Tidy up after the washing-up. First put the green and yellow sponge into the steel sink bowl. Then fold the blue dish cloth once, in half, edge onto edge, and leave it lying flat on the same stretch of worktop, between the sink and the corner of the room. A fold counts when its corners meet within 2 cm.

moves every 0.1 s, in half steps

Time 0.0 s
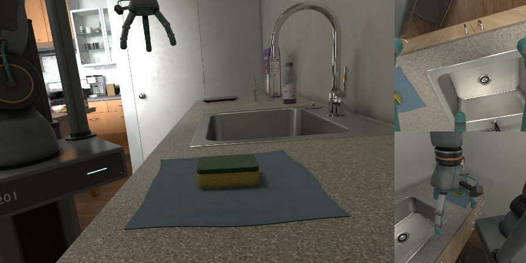C512 R466473457500600500576500565142t500418647i571541647m429541647e408397405

R500498498t500501500i499500500m501500500
R503502490500502500500t500512500i490494500m510494500
R508506477500504500500
R517518450500510500500t500510499i491495499m509495499
R528528423500516500500t500507499i491495499m509495499
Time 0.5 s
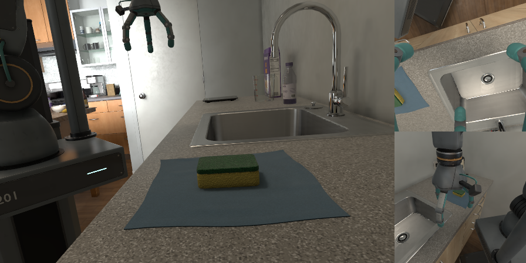C512 R467475452500600500578500562121t500432647i559534647m441534647e408397404

R538538398500522500500t500506500i490494500m510495500
R543544385500526500500t500505500i496497500m504497500
R544546381500526500500t500506500i495497500m505497500
R544546381500526498500t500507500
R546546379500526498500t500500501i493496500m507496500
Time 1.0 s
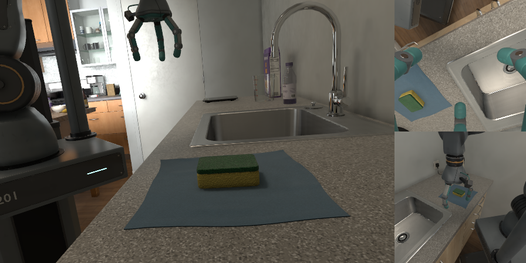C512 R476483432499600501587500548101t500441646i550529646m450529646e408397399

R546546379498526498500t500510501i481489499m519489499
R546546379498526500500t500502500i500501500m500500501
R546548379498526500500t500501499i505503500m495503500
R546546379498526498500
R546548379498528498500i504502500
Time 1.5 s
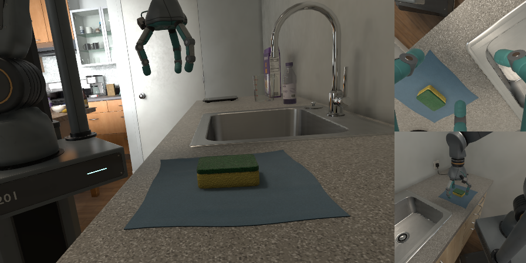C512 R487494404500600501596500529095t500443647i548528647m452528647e415398396

R546546381498528498500
R546546381498526500500
R546546381498526500500
R546546379498526498500
R546548379500526498500
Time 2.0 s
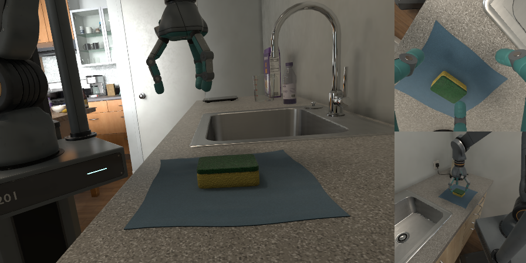C512 R497504379500600500599500510097t500443646i549528647m451528647e428401390

R546546381500526498500
R543544389498524500500
R538538402498522500500
R528530423498518498500
R519520444498512498500
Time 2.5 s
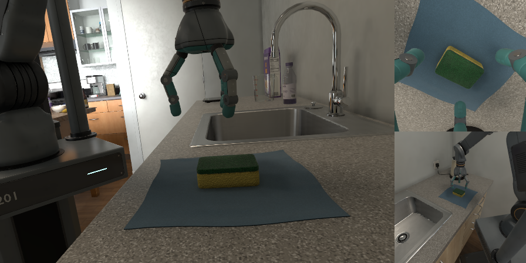C512 R505513358500600501600500494097t500443646i549528647m451528647e441408379

R511512467498508498500
hold
hold
hold
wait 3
R496496500
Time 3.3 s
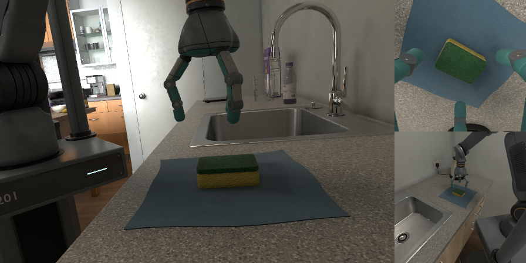C512 R506514355500600500600500491097t500443646i549528647m451528647e443409377

hold
hold
hold
R498500498
R499508492
R501520486
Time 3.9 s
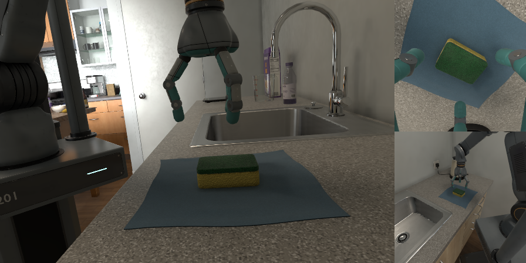C512 R506514355500600500600500491097t500443646i549528647m451528647e443409377

R504544476502498500500
R505564467
R505576467
R503576474
R501570486
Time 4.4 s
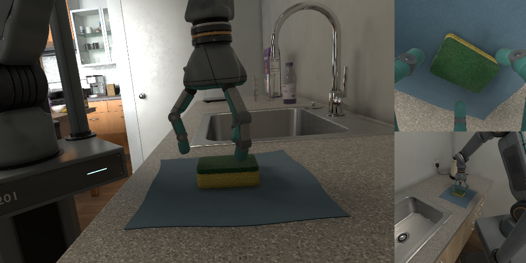C512 R507528350500600501600500492097t500443646i549528647m451528647e450415372

R499564492
R498552496
R498536498
R498520500
hold
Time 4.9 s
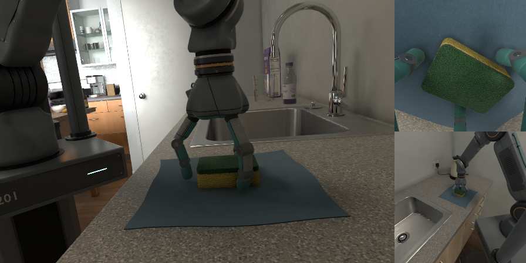C512 R507537349500600500600500492097t500443646i549528647m451528647e455419370

hold
hold
Rt500507500i495497500m505497500
Rt500513500i490494500m510494500
Rt500512500i490494500m510494500
Rt500511500i490494500m510494500
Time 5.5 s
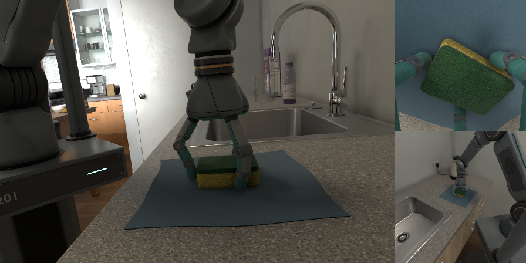C512 R507537349500600500600500492077t500454647i541523647m459523647e455419370

Rt500502500i497498500m503499500
Rt500506499i491495498m509495498
Rt500511498i485492497m514492497
Rt500513497i484491496m515491496
Rt500512498i486492497m514492497
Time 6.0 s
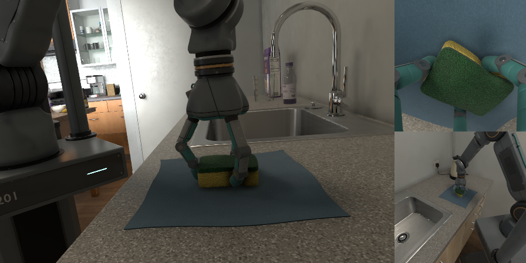C512 R507537349500600500600500492057t500463646i531518646m468518645e455419370

Rt500511498i487493497m513493497
Ri490494498m510495498
Rt500506500i493496499m507497499
Rt500503500i496498499m504498500
Rt500502500i497498500m503498500
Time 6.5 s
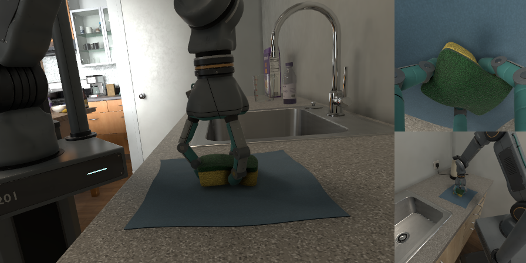C512 R507537349500600500600500492050t500467646i529517646m471517646e455419370

Ri497498500m503498500
Rt500502500i497498500m503499500
Ri497498499m503499499
Rt500502500i497498499m503499499
Ri497498499m503498499
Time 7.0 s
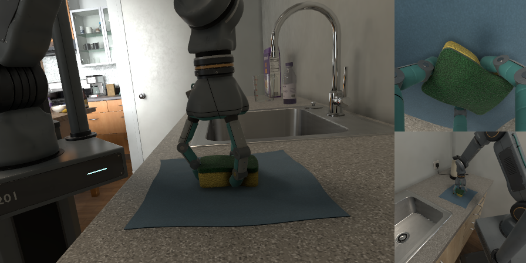C512 R507537349500600500600500492057t500465647i532518647m468518647e455419370

hold
Rt500503499
R498488500i496498499m503498499
R498472500t500503499
R501446510
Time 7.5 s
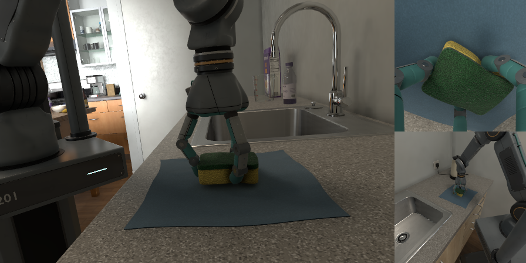C512 R507535349500600500600500492059t500464647i533519647m467519647e454418370

R507418529i496498499
R515414555500506500500
R522432582500518500500
R528460604500528502500
R532482621500532502500
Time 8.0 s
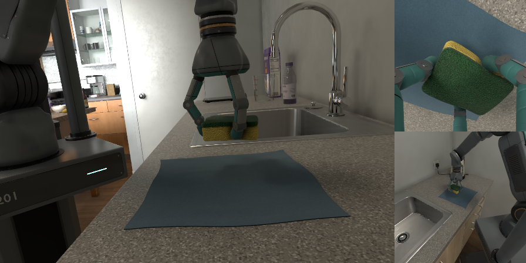C512 R511522361500600500599500484060t500464647i533520647m467519647e449413378

R537492631500532500500
R538498637502530500500
R538498637502530500500
R538498637502530500500
R538498635500530500500
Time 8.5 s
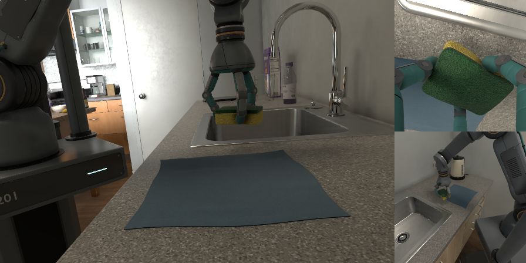C512 R520521392499600500592501461060t500464647i533520647m467519647e454415392

R536498637502530498500
R536500637502530498500
R536498637502530498500
R538500635502530500500
R538502635502532500500
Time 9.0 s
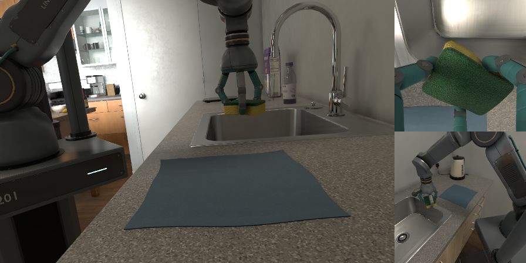C512 R528522421500600500581500441060t500464647i533520647m467519647e459420406

R535520627500530500500
R532548615500526500500
R525582590500520500500
R516610557
R507628527
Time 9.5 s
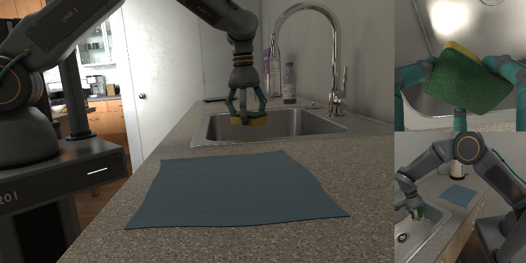C512 R533533441499600499571500430060t500464647i533520647m467519647e469432419

R501638508
R498640500
R498640498
R498634498502500498500
R498622498
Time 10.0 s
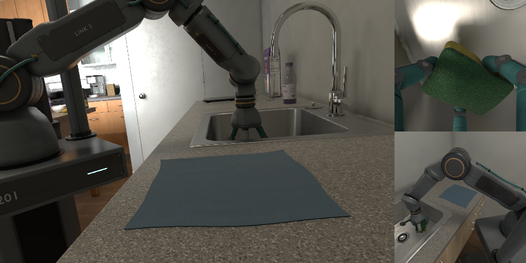C512 R534565442499600500571500429060t500464647i533520647m467519647e478448423

R498598498
R498568498
R498540498
hold
hold
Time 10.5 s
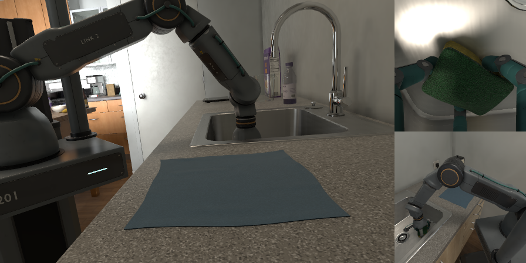C512 R534577442500600500571500429060t500464647i533520647m467519647e482457424

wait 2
R500500500
R500504500
R500510498
R500510498
R498512498
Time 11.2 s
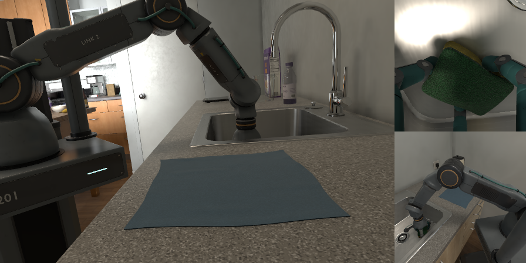C512 R534579442500600500571500429060t500464647i533520647m467519647e483459424

R498512500
R498512500
R500512500
R500512498
R500498498m504498500
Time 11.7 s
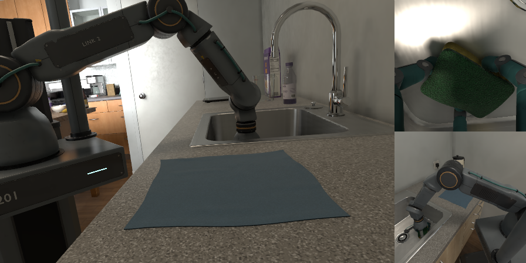C512 R534581442500600500571500429059t500464647i532519647m466519647e483460424

R498496498
hold
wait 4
Rt500501500i498498500m503499499
Rt500496500i503501500m498501500
Rt500490500i507504500m494504500
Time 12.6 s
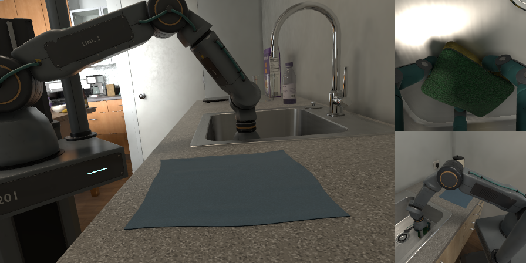C512 R534581442500600500571500429063t500462647i534520647m465520647e483460424

Rt500490499i507504499m493504499
Rt500492499i506503499m494504499
Rt500497500
Ri501501500m499501500
Rt500501500
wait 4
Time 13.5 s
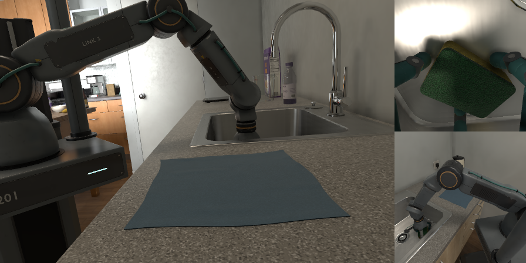C512 R534581442500600500571500429081t500452646i542524646m458524646e483460424

R498488498
R498472498
R498440498
R500406498
R500378500
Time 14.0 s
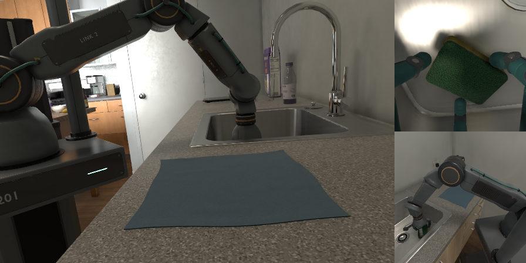C512 R534573442500600500571500429081t500452646i542524646m458524647e481454423

R498364498
R498358500
R498356498
R498356496
R495358488
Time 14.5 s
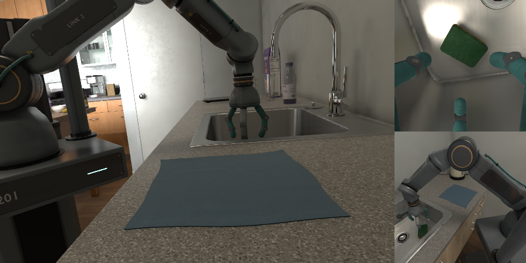C512 R534544442500600500571500429081t500452646i542524646m458524647e472437420

R487372473498504502500
R477396454498512504500
R467430435497524506500
R458460420495534509500
R452480404493542511500
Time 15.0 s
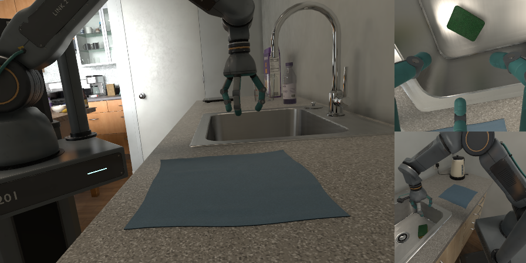C512 R529524432498600499562501422081t500452646i542524646m458524647e463425413

R447492393493546513500
R444498383493546513500
R440500379493546513500
R440502379493546511500
R440500379493546511500
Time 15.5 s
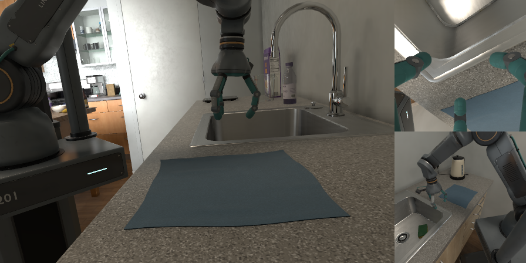C512 R518524411489599497537501407081t500452646i542524646m458524647e459419402

R440502381493546511500
R440500381493546513500
R440502381493546513500
R440500379493546513500
R440500379491544511500
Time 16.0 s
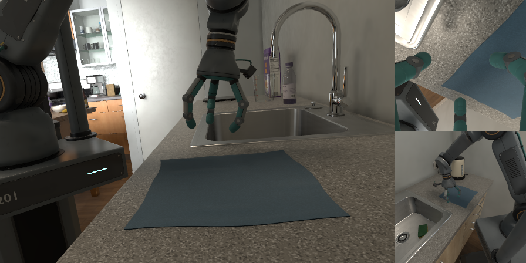C512 R505524384479598498500498400081t500452646i542524646m458524647e455415389

R440500379491544511500
R440500379491546511500
R440502379493546513500
R440502379493546513500
R440502379493546513500
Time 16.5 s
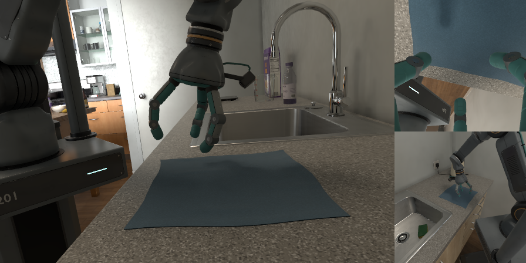C512 R492525359471596502468492406081t500452646i542524646m458524647e452415376

R440500379493546511500
R440500379493546511500
R443500387493542511500
R448500397493538511500
R458500420495530509500
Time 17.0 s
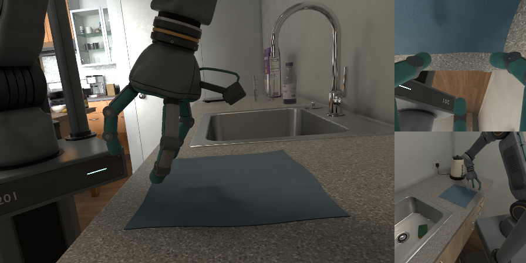C512 R480525334465593508440485421081t500452646i542524646m458524647e449418362

R470500443495522507500
R483500466
hold
hold
R498498500500500500500
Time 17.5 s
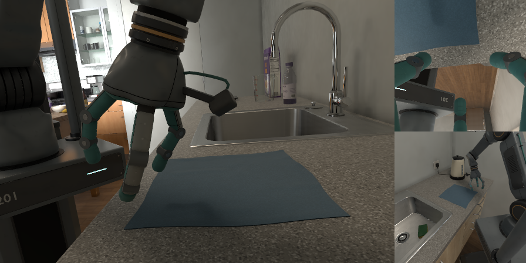C512 R476525327463593510433481428081t500452646i542524646m458524647e448419357

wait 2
R498510502t500507500i494496500m506496500
R496524504t500512500i490494500m510494500
R496540504t500512500i490494500m510494500
R496546504500500498500t500501500i499499500m502499500
R496542504t500507499i490494498m510494498
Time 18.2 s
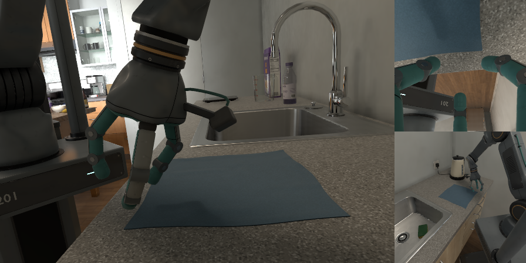C512 R476530327463592510433481428059t500464647i533519646m467519647e450421356

R496536504t500504500i496498500m504498500
R498526502m503498500
R498520500t500508498i491495497m509495497
R498512500t500500501i500500501m500500501
Rt500498501i502501501m498501501
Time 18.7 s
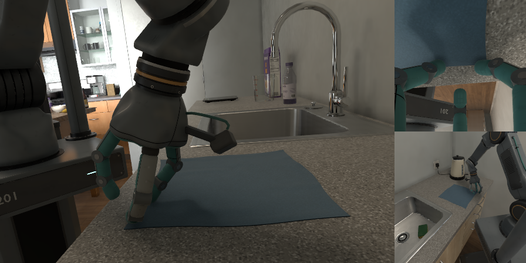C512 R476537328464593510433482428041t500471646i524514645m475514645e452424354

Rt500496501
hold
Rt500498500
hold
hold
R498500500
R498502500
hold
hold
R498502498
hold
Rt500498501
R498504500
Ri502500501
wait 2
R500504498t500504500i497497500m504498500
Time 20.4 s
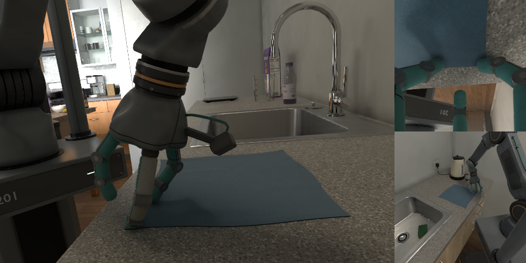C512 R476537328465593510433482428049t500468646i528517646m472516647e452424354

Ri496497500
R502504498t500505500i496497500m504498500
Rt500504500i496497500m504498500
R502502498t500504500i496497500m504498500
Rt500504500i496497500m504498500
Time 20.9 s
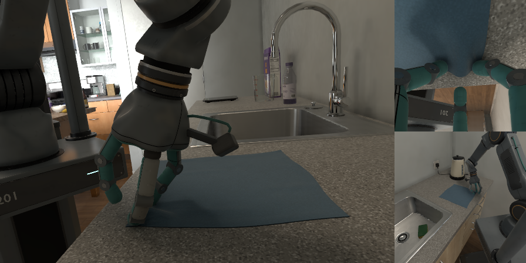C512 R477537328464593510433482428036t500474646i522513646m477513647e453424354

R502504498t500504500i496498500m504497500
Rt500504500i496498500m504497500
R502502500t500503501i497498500m504497500
R502502498t500503501i497497500m505498500
R502504498t500503501i497497501m505498500
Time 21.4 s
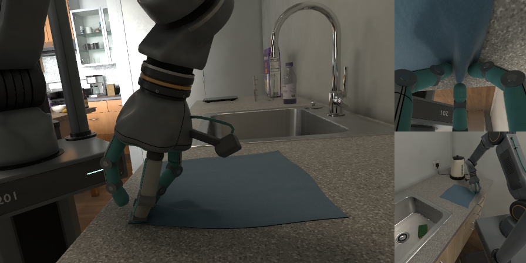C512 R477538328464593510433482428022t500481646i516510646m483509647e453425354

R502504498t500504500i497498500m505498500
R502504498t500504500i496497500m504497500
Rt500504500i496497500m505497500
R502504498t500503501m505497500
Rt500503501i496497501m505497500
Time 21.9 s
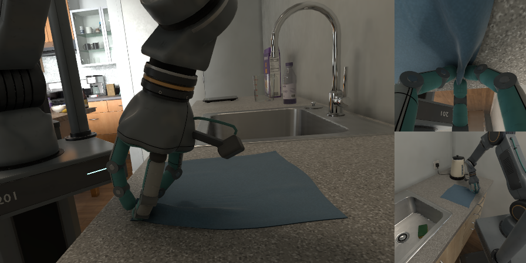C512 R478538327464593510433482428008t500488646i510506646m490506647e454425354

R502504498t500504501m505497500
R502504498t500504500i496497500m505497499
Rt500505500i495496499m507496499
Rt500501500i499498499m506497498
Rt500510495i487491492m515491491
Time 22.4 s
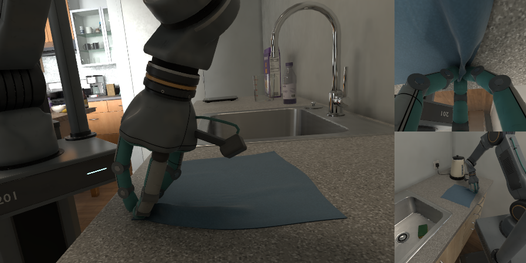C512 R479538327464593510433482428002t500491647i507506648m492505649e454425354

Rt500519488i475484481m527484479
Rt500527482i467479471m535480468
Rm534480469
hold
Rt500525483
R498498500
R502486502498498500500
R505470508496498502500
R510444519490496503500t500521487i473482478m528483476
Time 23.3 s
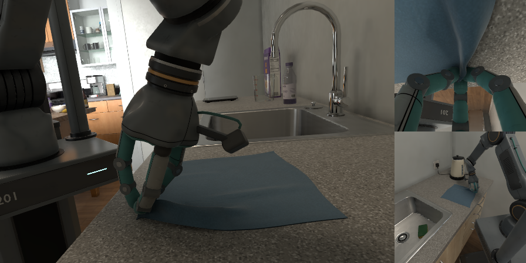C512 R479536328463593508434480427000t500492646i506506647m494504648e454425355

R511422533486494505500t500515492i480486486m521487484
R511416551477488508500t500513494i483488489m518489488
R509422565469484509500m518489487
R504440576463482512500t500514492i481487487m520488485
R496456581461482512500
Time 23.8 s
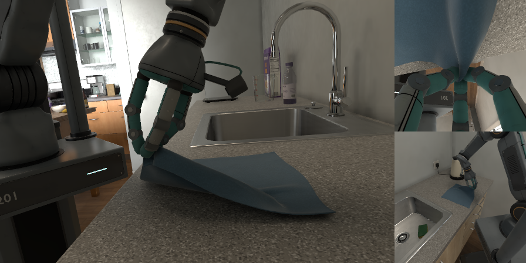C512 R481520339458590486443462427001t500492647i507506648m493505649e450416369

R492474581459482510500t500517490i478485484m523486482
R488486582457480508500t500514492i481487487m520488486
R482500580459480508500t500513493i483488488m519489487
R478514581461480508500
R472532579472480505500
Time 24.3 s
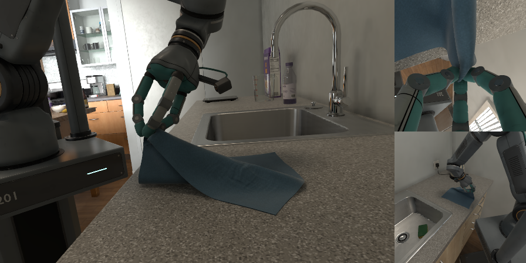C512 R478519355457578455456438435001t500492647i506506648m493505648e451413387

R468548580482480502500
R462562566492482501500
R461572552498486500500
R469564531502490500500t500515491i480486485m522487484
R478550516t500518490i477484483m524485481
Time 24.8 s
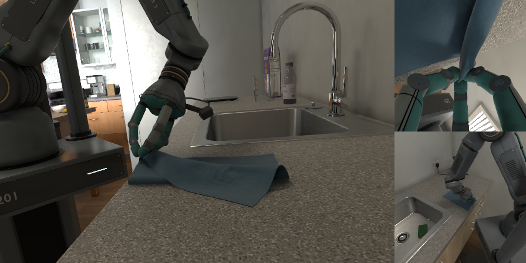C512 R472532367462575446464434434001t500492647i506506648m493504648e456416398

R486528505t500520488i474482480m527484478
Rt500515491i480486485m521487484
Rt500513493i483488488m518489487
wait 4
R500500498
hold
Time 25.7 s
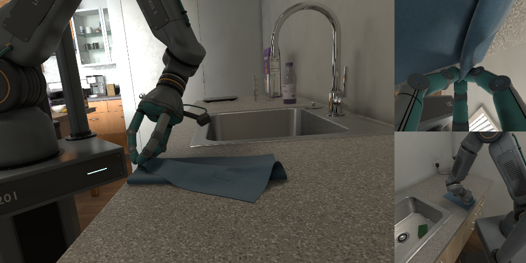C512 R471535367463575446464435434001t500492647i506506648m493505648e458417398

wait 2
R498498498t500513493
Rt500508495i488491491m513492490
Rt500499498i499497496m502498495
Rt500492500i508502499m493504498
Rt500491500i510503500m491504499
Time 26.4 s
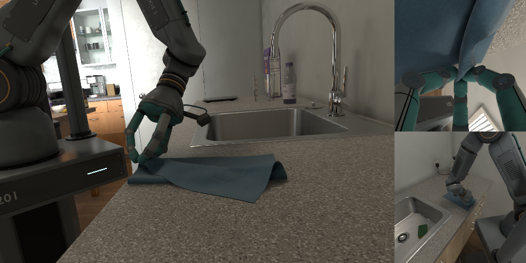C512 R471535367463575446464435434008t500487646i510506646m491506646e458418398

Rt500492501i509504501m491505501
Rt500497501i504502501m495502501
Rt500499500
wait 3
R498484502500496500500
R500468504504494502500
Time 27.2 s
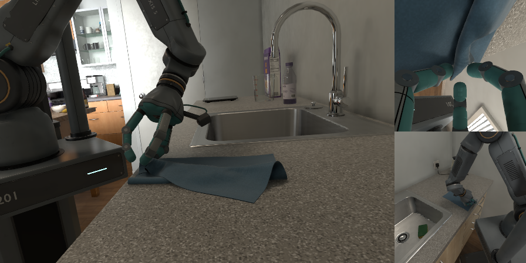C512 R471534367463575446464435433021t500482646i516509647m484509647e457417398

R508444501508486503500
R520430494515480507500
R534440477519474508500
R544462459523468510500
R555484442525466512500
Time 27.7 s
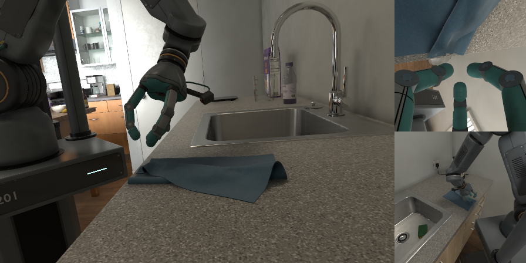C512 R476524365467579449477441423021t500482646i516509647m484509647e449411395

R564494431527464511500
R569498425527462509500
R569500423527462509500
R569500423527462509500
R569500425527462511500
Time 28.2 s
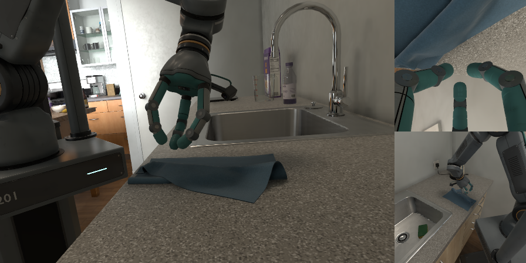C512 R490523351473587458504457410021t500482646i516509647m484509647e452413385

R571498425527462509500
R569498425525462510500
R563498429523466510500
R556500438521468508500
R542500454517476506500
